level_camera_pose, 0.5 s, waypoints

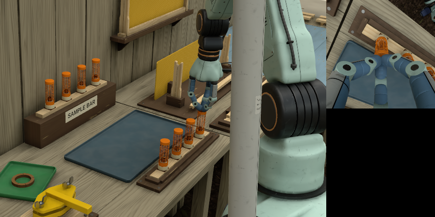R 162 652 1441, 0 100 0, -43 0 -90, 0, tips 0 -7 147, 7 4 147, -6 4 147. Base. Camera 776, 3 42 91, 100 -7 0
R540663610500600500457500410000t500500500i500500500m500500500 B500500500

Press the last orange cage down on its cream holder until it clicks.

R540665610500600501458501409002t500513493i484491490m516490490
